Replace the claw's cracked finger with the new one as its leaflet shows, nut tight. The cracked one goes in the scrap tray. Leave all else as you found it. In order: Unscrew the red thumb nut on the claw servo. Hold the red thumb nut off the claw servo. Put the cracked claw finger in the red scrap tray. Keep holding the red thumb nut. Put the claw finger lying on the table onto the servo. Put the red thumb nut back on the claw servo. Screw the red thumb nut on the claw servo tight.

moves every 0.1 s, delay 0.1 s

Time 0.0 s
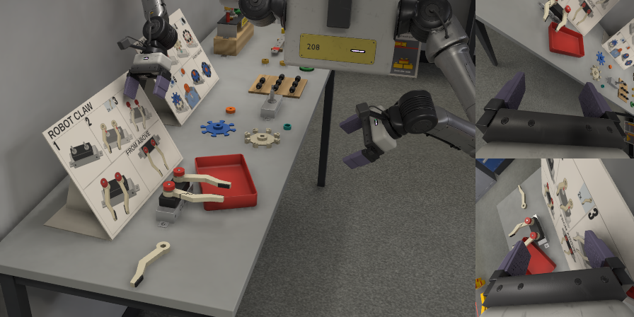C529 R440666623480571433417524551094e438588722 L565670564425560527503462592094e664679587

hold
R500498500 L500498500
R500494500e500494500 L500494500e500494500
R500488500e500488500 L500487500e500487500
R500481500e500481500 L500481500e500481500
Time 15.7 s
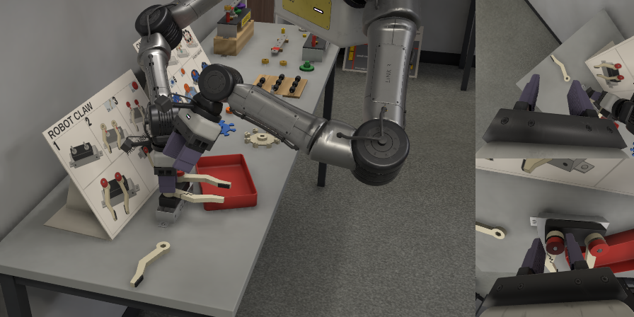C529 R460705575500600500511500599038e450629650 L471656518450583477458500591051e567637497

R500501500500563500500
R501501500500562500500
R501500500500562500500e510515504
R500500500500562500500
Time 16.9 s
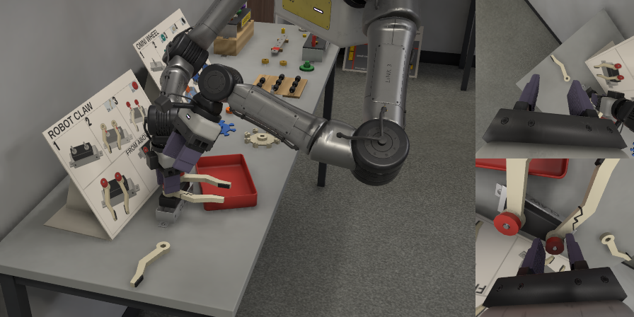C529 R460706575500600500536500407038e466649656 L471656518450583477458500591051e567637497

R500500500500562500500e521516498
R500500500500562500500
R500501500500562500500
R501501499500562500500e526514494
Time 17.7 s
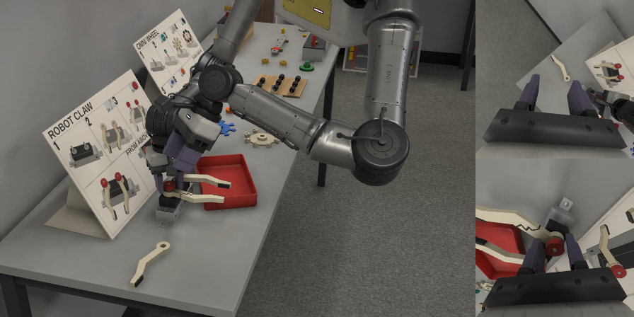C529 R460706575500600500407500463038e485661653 L471656518450583477458500591051e567637497

hold
hold
R500500500500496500500
R500500500500476500500
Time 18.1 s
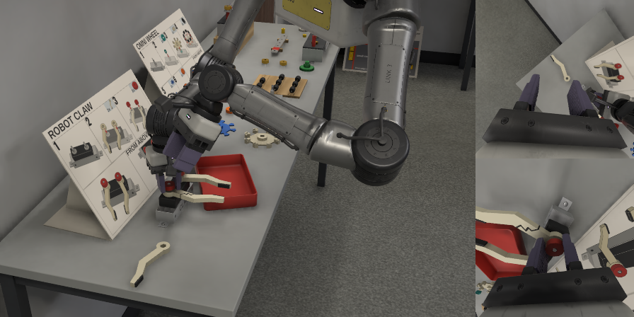C529 R460706575500600500407500462028e486662653 L471656518450583477458500591051e567637497

R500499500500453500500e477488506
R500499500501440500500
R500499500501438500500
R500499500500437500500
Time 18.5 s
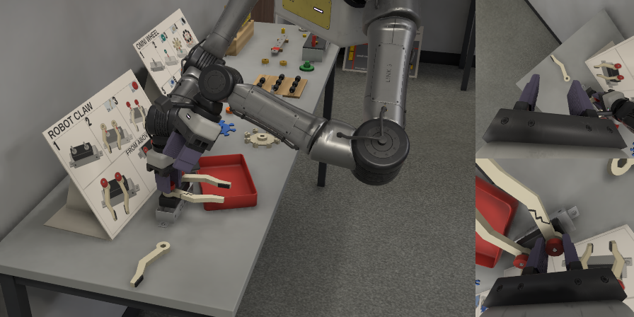C529 R460706575500600500449500414028e478658655 L471656519450583477458500591051e567637497

R500499500500437500500e474483502
R500499500500438500500
R499499500500438500500
R500499499500438500500
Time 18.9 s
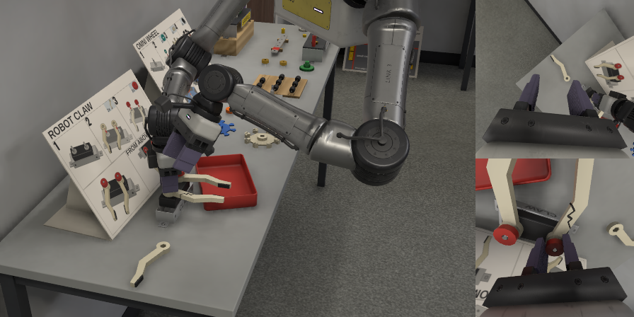C529 R460706575500600500535500406028e468651656 L471656518450583477458500591051e567637497

R500498499500438500500
R500498499500438500500e480480497
R500498499500437500500
R500498499500438500500
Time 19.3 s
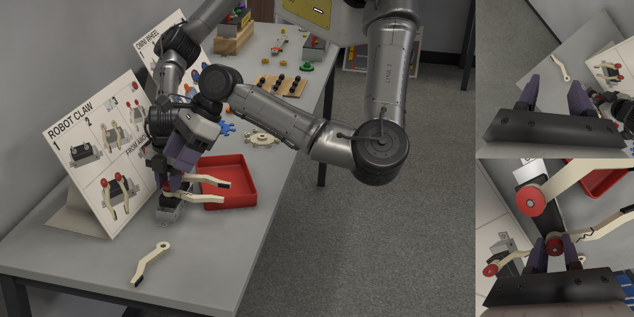C529 R460706575500600500595500468028e461644655 L471656519450583477458500591051e567637497

R500498499500438500500
R500498499500438500500
R500498499500437500500
R500498499500438500500e487481494
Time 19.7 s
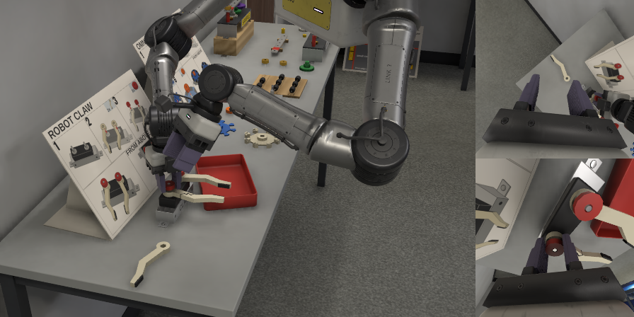C529 R460706575500600500585500553028e455637653 L471656519450583477458500591051e567637497

R500498499500438500500
R500497499500437500500
R500497499500437500500
R500497499500438500500
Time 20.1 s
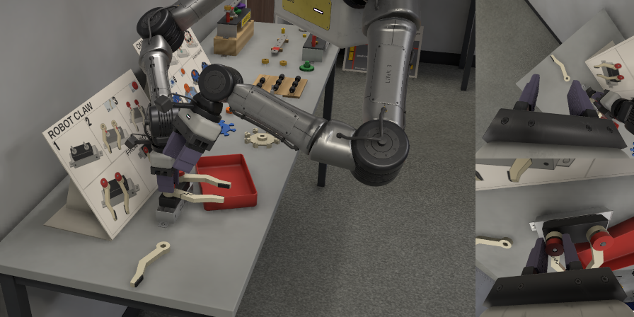C529 R460706575500600500512500599028e451631651 L471656518450583477458500591051e567637496

R500497499500438500500e492482493
R500497500500438500500
R500497500500438500500
R500497500500438500500
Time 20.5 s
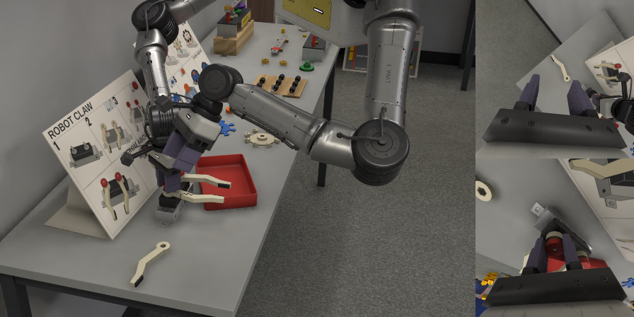C529 R460706575500600500431500572028e448624648 L471656518450583477458500591051e567637497

R500497500500442500500
R500497500500462500500
R500497500500484500500
hold
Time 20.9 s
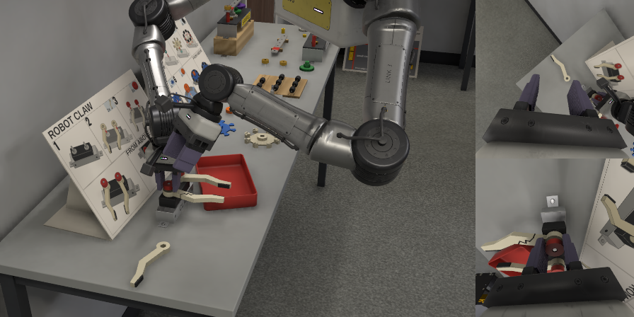C529 R460706575500600500401500515028e446620645 L471656518450583477458500591051e567637497

hold
R500497500500501500510
hold
hold
hold
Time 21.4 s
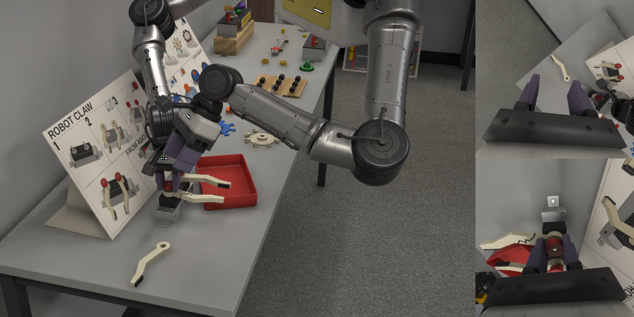C529 R460706575500600500401500514031e446620645 L471656518450583477458500591051e567637497

hold
hold
R500500500500504500500
R500500500500524500500e501502502
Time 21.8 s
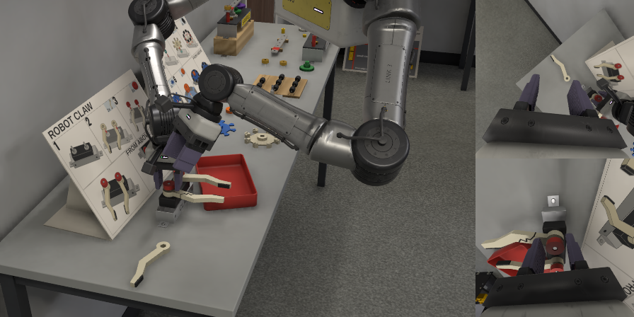C529 R460705575500600500401500515038e446620645 L471656518450583477458500591051e567637497

R500500500500547500500
R500501501500560500500
R500501501500562500500
R500501500500562500500
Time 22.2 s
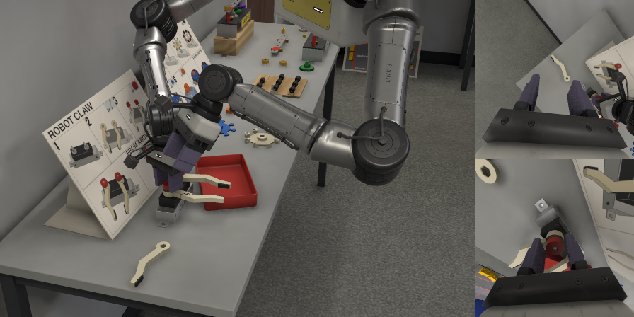C529 R460705575500600500430500572038e447622647 L471656518450583477458500591051e567637497

R500500499500563500500e505513506
R500501500500562500500
R500500500500562500500
R500501501500562500500
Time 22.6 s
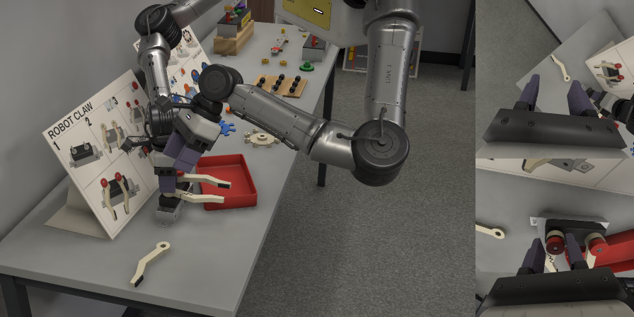C529 R460705575500600500511500599038e449628650 L471656518450583477458500591051e567637497

R500500500500562500500
R500500500500562500500
R500500500500563500500e510514505
R501501500500563500500
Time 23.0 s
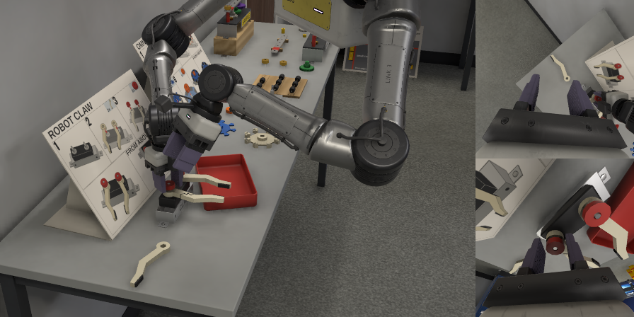C529 R460705575500600500584500554038e454636653 L471656518450583477458500591051e567637496

R500501499500562500500
R501501500500562500500
R500500500500562500500
R500500500500562500500
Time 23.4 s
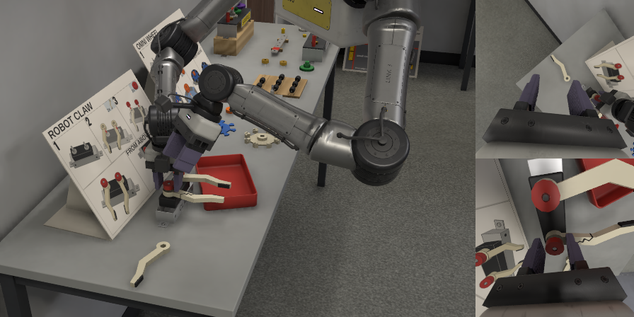C529 R460705575500600500595500469038e459642655 L471656518450583477458500591051e567637497

R500500500500562500500e516516501
R500501500500563500500
R500500500500562500500
R501501500500562500500
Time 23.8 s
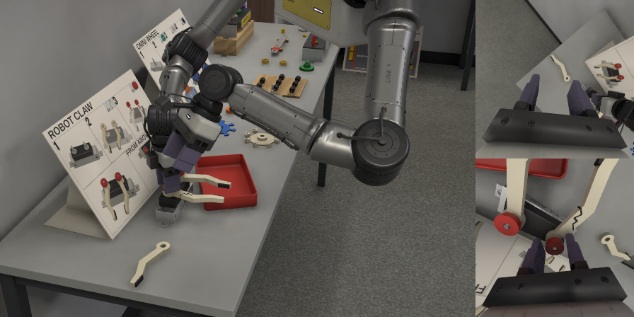C529 R460705575500600500535500406038e466649656 L471656518450583477458500591051e567637497

R501500500501562500500e520515498
R500501500501562500500
R499500500500562501500
R500501500500562501500
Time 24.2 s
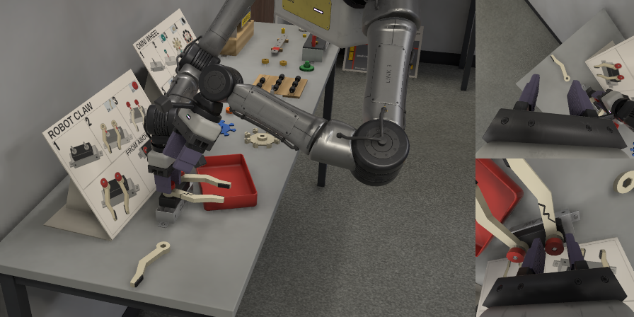C529 R460706575501600500450501413038e475656655 L471656518450583477458500591051e567637497

R501500500500558500462e524512494
R500500500500538500500
hold
hold
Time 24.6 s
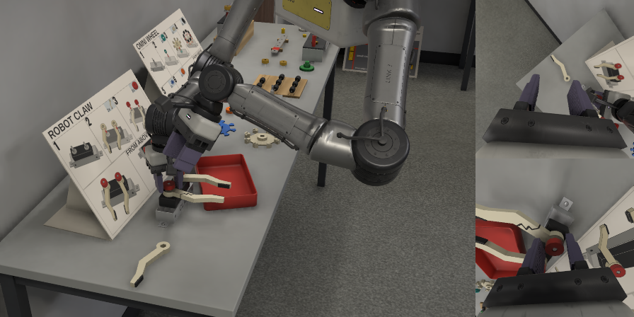C529 R460706575501600500407500463038e484661653 L471656518450583477458500591051e567637497

R500500500500500500500
hold
R500500499500496500500
R500500499500475500500
